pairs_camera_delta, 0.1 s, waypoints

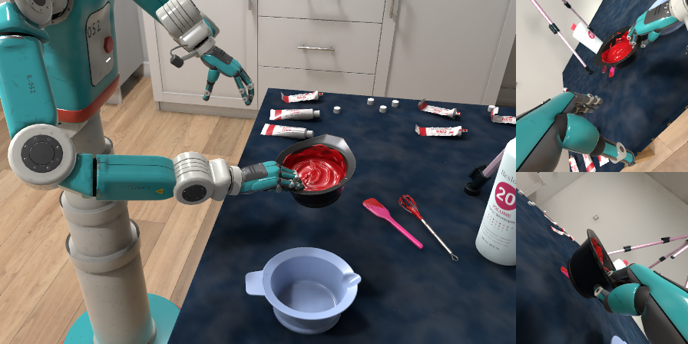R 42 32 839, 58 55 60, 76 -63 -17, 0, tips 13 37 77, 14 44 85, 3 48 83, -8 55 80, -18 61 71. L -55 -132 925, 0 82 57, -98 -11 15, 63, tips 10 8 81, 14 -69 82, 3 -70 83, -8 -70 80, -19 -69 68. Camera 601, 0 -82 -57

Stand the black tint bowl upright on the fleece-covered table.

R: position x=+0 y=-11 z=-8 rotation rx=-0.1 ry=+0.2 rz=+0.2 thumb thumb_x=+5 thumb_y=+21 thumb_z=-19 index index_x=-1 index_y=-14 index_z=-4 middle middle_x=+0 middle_y=-1 middle_z=+0 ring ring_x=+0 ring_y=+0 ring_z=+0 little little_x=+0 little_y=-1 little_z=+0 | L: position x=+0 y=+0 z=+0 rotation rx=-0.1 ry=+0.0 rz=+0.0
